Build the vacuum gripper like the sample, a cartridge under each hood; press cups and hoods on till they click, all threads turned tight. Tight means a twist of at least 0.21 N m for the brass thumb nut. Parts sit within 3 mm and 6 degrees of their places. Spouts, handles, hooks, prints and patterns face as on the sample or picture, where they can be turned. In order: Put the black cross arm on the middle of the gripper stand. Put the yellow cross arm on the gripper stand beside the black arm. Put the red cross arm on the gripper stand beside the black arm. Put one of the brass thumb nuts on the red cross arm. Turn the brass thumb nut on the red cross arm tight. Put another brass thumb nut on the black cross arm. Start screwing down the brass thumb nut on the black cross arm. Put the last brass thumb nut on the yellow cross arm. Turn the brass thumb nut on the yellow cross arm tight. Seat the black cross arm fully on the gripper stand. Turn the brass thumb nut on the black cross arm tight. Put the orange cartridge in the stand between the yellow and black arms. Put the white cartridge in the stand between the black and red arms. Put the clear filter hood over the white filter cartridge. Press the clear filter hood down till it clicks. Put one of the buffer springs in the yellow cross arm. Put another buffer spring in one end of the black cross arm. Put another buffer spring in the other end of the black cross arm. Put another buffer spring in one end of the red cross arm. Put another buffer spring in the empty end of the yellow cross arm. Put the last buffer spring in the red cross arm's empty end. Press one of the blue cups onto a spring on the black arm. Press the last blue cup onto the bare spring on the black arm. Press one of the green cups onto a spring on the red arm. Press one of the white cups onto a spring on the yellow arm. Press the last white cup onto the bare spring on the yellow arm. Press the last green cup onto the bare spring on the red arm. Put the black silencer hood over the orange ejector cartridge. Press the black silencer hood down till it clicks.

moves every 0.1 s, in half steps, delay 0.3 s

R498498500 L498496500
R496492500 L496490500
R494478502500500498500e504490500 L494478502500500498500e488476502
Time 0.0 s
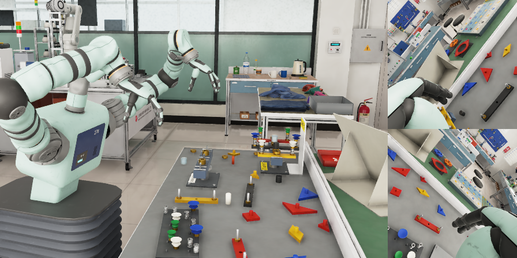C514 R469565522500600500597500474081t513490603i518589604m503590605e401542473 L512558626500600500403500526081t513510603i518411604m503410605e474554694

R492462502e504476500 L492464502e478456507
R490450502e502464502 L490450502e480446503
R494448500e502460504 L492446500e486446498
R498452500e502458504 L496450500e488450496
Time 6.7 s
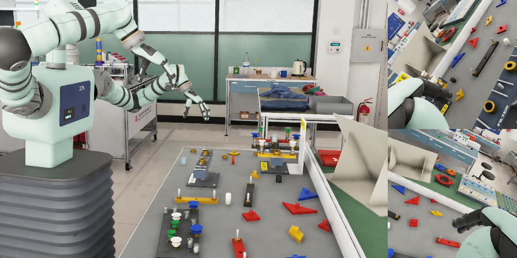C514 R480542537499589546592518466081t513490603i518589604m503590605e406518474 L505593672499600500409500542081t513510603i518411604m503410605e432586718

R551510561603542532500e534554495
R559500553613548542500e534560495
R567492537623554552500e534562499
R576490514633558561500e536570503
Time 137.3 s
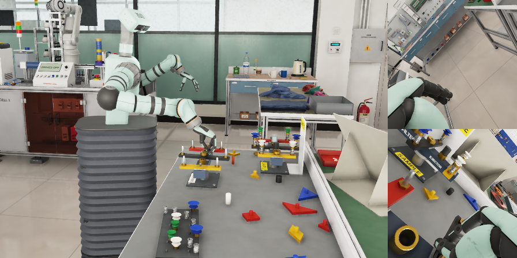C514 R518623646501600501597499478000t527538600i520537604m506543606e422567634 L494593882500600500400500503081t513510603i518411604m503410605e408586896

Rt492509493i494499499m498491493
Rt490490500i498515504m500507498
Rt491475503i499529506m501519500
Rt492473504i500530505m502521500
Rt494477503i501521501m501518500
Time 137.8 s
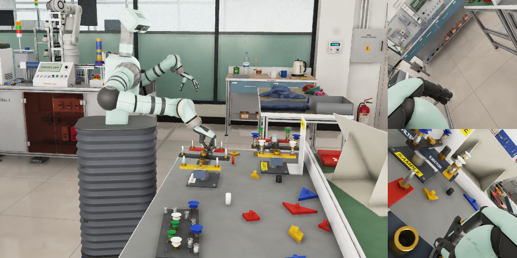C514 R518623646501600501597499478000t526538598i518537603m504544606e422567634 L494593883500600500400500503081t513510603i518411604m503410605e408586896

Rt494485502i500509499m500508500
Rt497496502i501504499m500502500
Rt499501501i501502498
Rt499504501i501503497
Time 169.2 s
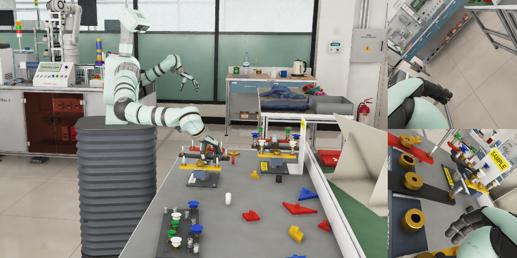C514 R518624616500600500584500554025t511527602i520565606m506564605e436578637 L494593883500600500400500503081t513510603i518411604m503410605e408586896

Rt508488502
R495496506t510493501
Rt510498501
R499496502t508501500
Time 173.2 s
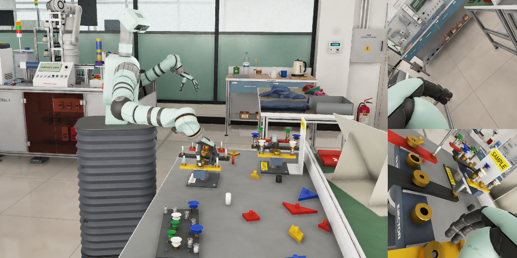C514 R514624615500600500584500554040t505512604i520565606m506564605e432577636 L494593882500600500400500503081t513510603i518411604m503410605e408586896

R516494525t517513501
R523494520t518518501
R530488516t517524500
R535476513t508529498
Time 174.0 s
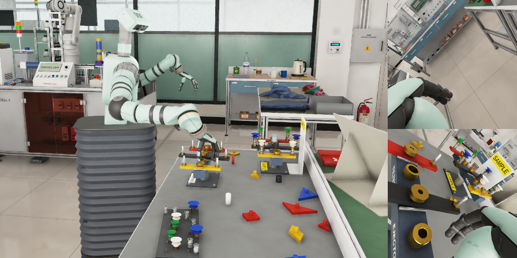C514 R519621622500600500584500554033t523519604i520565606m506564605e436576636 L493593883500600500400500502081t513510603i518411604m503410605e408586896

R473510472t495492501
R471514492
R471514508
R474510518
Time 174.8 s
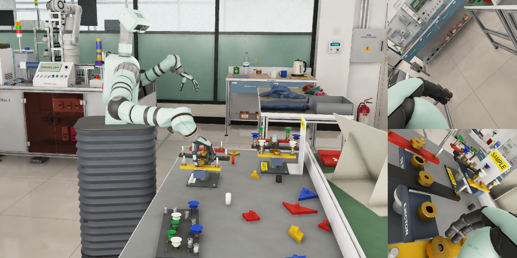C514 R511624614500600500584500554038t513514604i520565606m506564605e430577636 L493593883500600500400500503081t513510603i518411604m503410605e408586896

hold
hold
hold
R499496502
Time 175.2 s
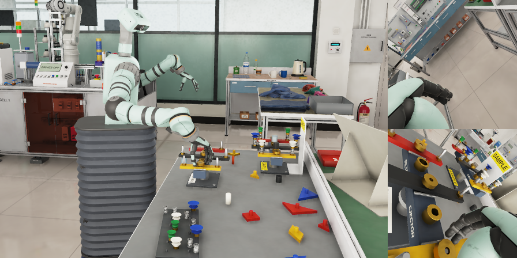C514 R510624615500600500584500554038t513514604i520565606m506564605e430577636 L493593883500600500400500503081t513510603i518411604m503410605e408586896

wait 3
Rt500505500i500494500m500495500
hold
Rt500505500i500494500
Rt500499500i500494500m500495500
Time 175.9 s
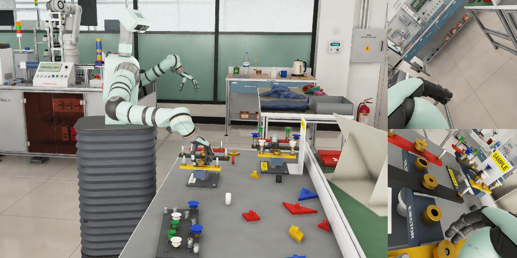C514 R510624615500600500584500554038t513514604i520565606m506564605e430577636 L493593883500600500400500503081t513510603i518411604m503410605e408586896

Rt500499500i500494500m500495500
Ri500494500m500495500
Ri500493499m500495500
Ri500499499m500495500
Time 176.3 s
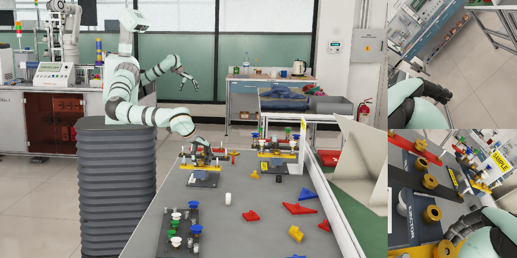C514 R510624615500600500584500554029t513517604i520557606m506558605e430577636 L493593882500600500400500503081t513510603i518411604m503410605e408586896

Rt500506499i499496499m499498499
Rt501519496i498491497m499494497
Rt503529491i498485495m499489494
Rt502523494i498487496m500490496
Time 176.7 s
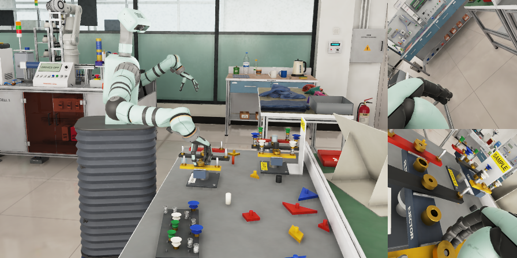C514 R511624615500600500584500554026t513516604i520554605m506554606e430577636 L493593883500600500400500503081t513510603i518411604m503410605e408586896

R498496501500512500500t503523494i498486496m500489496
R498496501500534500500
R496496501500548500500
R496496501500552500500t505526492i498485495m498488495
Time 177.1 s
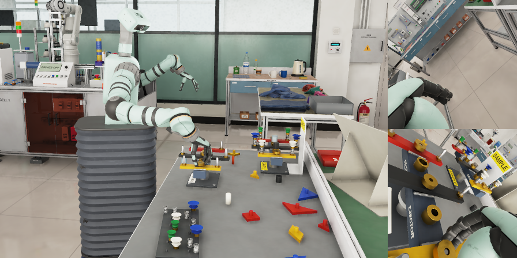C514 R510624615500600500586500551023t512518604i520553606m506554605e429577636 L493593882500600500400500503081t513510603i518411604m503410605e408586896

R498496499500552500500t506529490i497485494m498485493
R499498496498554501500t508531488i497484494m498483492
R497496497498554501500i496485493
R498496499499552498500t511531488i496484493
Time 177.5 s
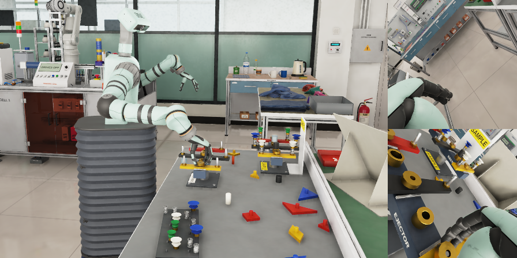C514 R510624615500600500599500515021t508519604i521551606m505554606e420574635 L493593883500600500400500503081t513510603i518411604m503410605e408586896

R499496498499540498500m500483492
R498496499499520498500e497482497
R497496497500508500500t516531488
hold
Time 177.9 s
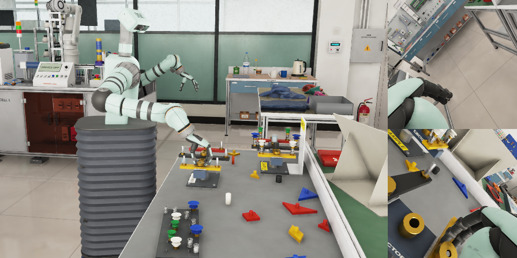C514 R511624616500600500598500480020t504520604i520550605m504554605e417568634 L493593883500600500400500503081t513510603i518411604m503410605e408586896

Rt518531488
R498496501500500500500
hold
Rt519532487m501483491
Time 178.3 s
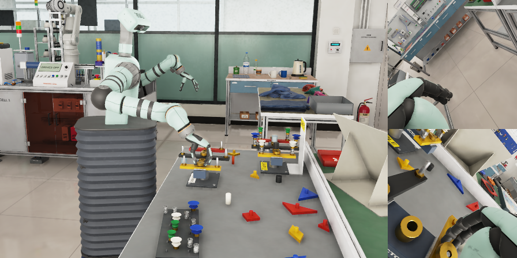C514 R511624616500600500597500477020t504520604i520551605m504554605e417567634 L493593883500600500400500503081t513510603i518411604m503410605e408586896

hold
Rt512520495i498490497m500489496
Rt501504499i500498499m498497499
Rt499500500i500501500m498500500
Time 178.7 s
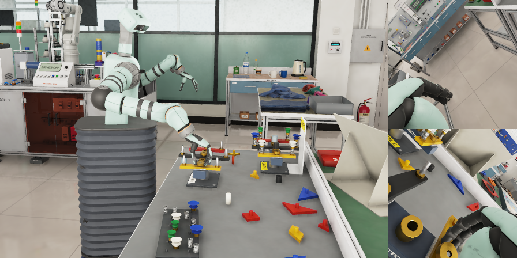C514 R511624616500600500598500478021t506519604i520551605m506555605e417567634 L493593882500600500400500503081t513510603i518411604m503410605e408586896

Rt499499500m499501500
Rt500498500i499502500m499502500
Rt501498500i499503500m499502500
Rt504495500i500510500m499507500
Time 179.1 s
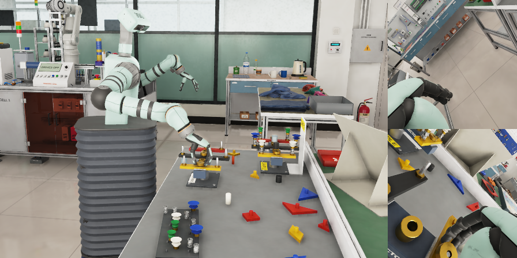C514 R511624616500600500598500478024t504518604i521552605m505556606e417567634 L493593883500600500400500503081t513510603i518411604m503410605e408586896

Rt506494500i500514499m500508499
Rt506497500i500510499m501506499
Rt504500501i500505500
R498498499t503502500m501501500
R497496497i500499500
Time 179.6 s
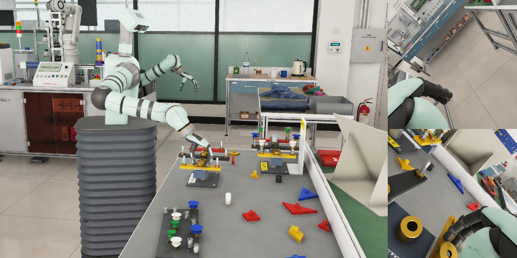C514 R511624616500600500597500477035t507513604i520560605m504562606e417567634 L493593883500600500400500503081t513510603i518411604m503410605e408586896

R497496497500502500500t501501500i500499500m501500500
hold
R496496501500484500500
R496496499499442502500
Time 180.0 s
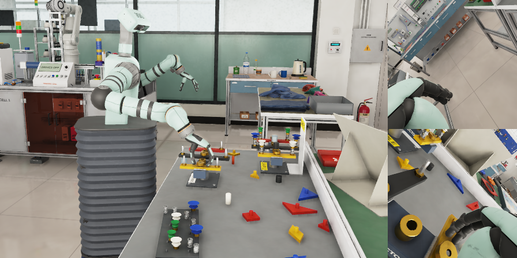C514 R510624615500600500597500477039t512514604i520565605m505565605e417567634 L493593883500600500400500503081t513510603i518411604m503410605e408586896

R498498499501410502500
R500498500502396499500
R501496502501410498500
R501494502499450498500
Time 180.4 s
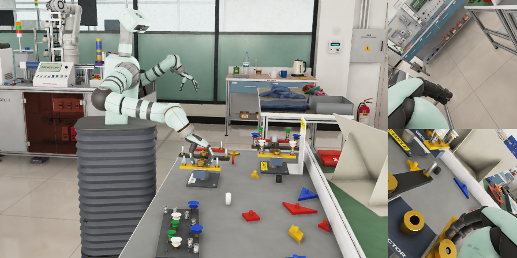C514 R510624615499600500600501505038t512514604i520565605m506565605e421571635 L493593883500600500400500503081t513510603i518411604m503410605e408586896

hold
hold
hold
hold
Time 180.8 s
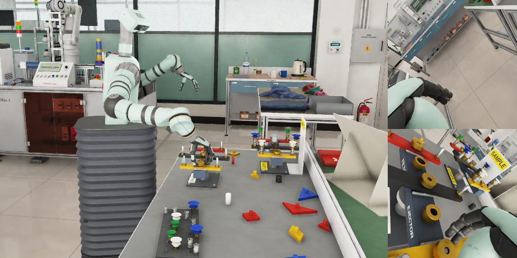C514 R510624615500600500584500554038t512514604i520565605m506565605e429575635 L494593882500600500400500503081t513510603i518411604m503410605e408586896

hold
R500498500
hold
R498498501
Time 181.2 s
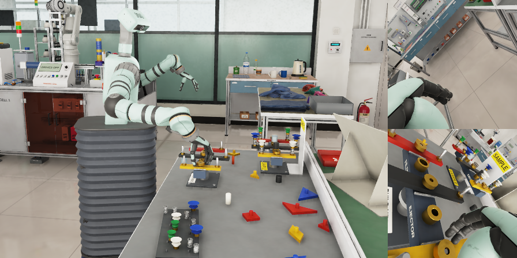C514 R510624615500600500584500554038t512514604i520565605m506565605e429575635 L493593883500600500400500503081t513510603i518411604m503410605e408586896

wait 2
Rt501501500i500499500m500499500
Rt501505500i500495500m500495500
hold
Ri500495500m500495500
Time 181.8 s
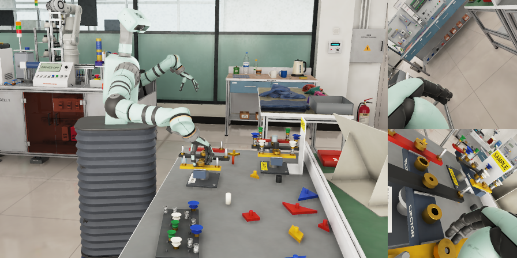C514 R510624615500600500584500554038t512514604i520565605m506564605e429575635 L493593883500600500400500503081t513510603i518411604m503410605e408586896

Rt500504500i500495500m500495500
Rt500499500i500495500m500495500
Ri500495500m500495500
R499496502i500499500m500495500
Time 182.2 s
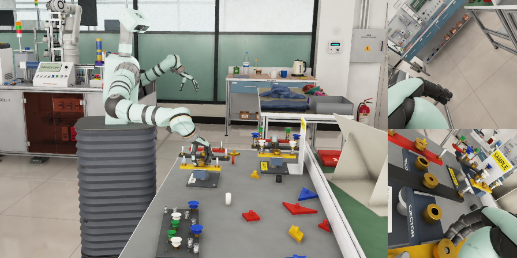C514 R510624615500600500584500554028t513518604i520559605m506559605e429575635 L493593883500600500400500503081t513510603i518411604m503410605e408586896

Rt500504499i500498499m500499499
Rt501517496i499493498m499494497
Rt502527492i498488496m499490495
Rm499489495
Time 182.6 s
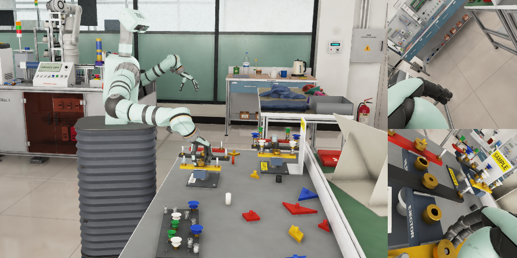C514 R510624615500600500584500554026t513517604i520556605m506555605e429575635 L493593883500600500400500503081t513510603i518411604m503410605e408586896

R498496501500502500500t502522494m500490496
R498496501500518500500
R498496501500538500500
R498496501499550498500
R498496501499552498500t505523493i499489497m499489496
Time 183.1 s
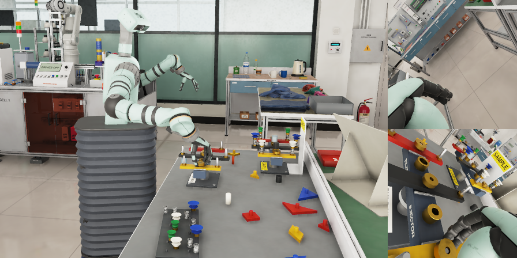C514 R510624615500600500586500552022t512520604i520555605m505554604e428575635 L493593883500600500400500503081t513510603i518411604m503410605e408586896

R498496501500554500500t508526491i498488496m499487495
R498496499500554500500t511529489i498487495m499485493
R498496501500552500500t513530488i497486495m499485493
R499496502500552500500e493470496
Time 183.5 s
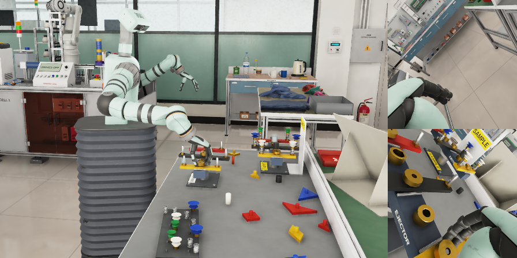C514 R510624615500600500599500517021t506521604i520554605m505555605e420570634 L493593883500600500400500503081t513510603i518411604m503410605e408586896

R497494505499536498500t516529489i497485495
R498494507
Rt517527489i498483494m500490495
hold
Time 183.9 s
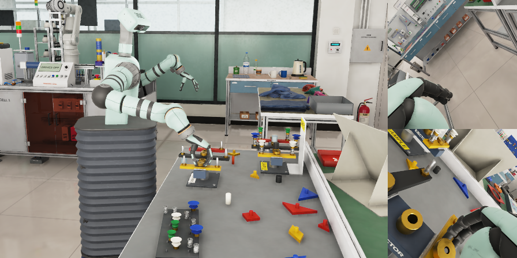C514 R510625614500600500598500479017t504523603i520554605m504551604e417564634 L493593882500600500400500503081t513510603i518411604m503410605e408586896

R499494504t518527488
R499494504500500500500
Rt518527489i495482493
hold
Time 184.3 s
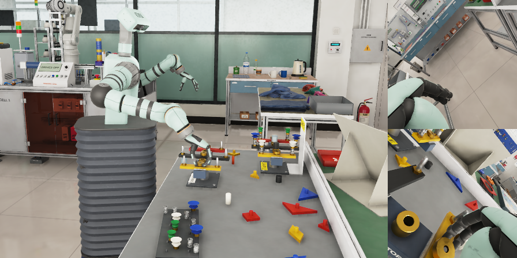C514 R510625614501600500597499477016t505524603i522554605m504551603e417564634 L493593882500600500400500503081t513510603i518411604m503410605e408586896

Rt516526489m500492496
Rt510513497i499491498m500496499
Rt500501500i501500500m501500500
Rt500499500i502501500m500501500
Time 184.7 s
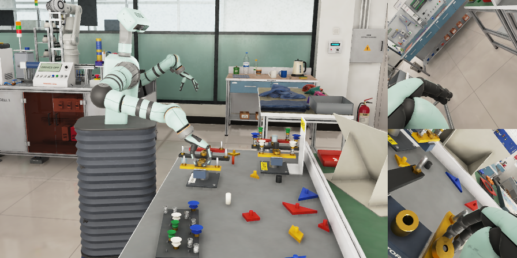C514 R510625614501600500597499477016t505524603i519555605m504550603e417565634 L493593882500600500400500503081t513510603i518411604m503410605e408586896

Rt501499500i502502500m500501500
Rt502499500i501502500m500502500
Rt502498500i501503500m500503500
Rt506492500i500508499m500511500
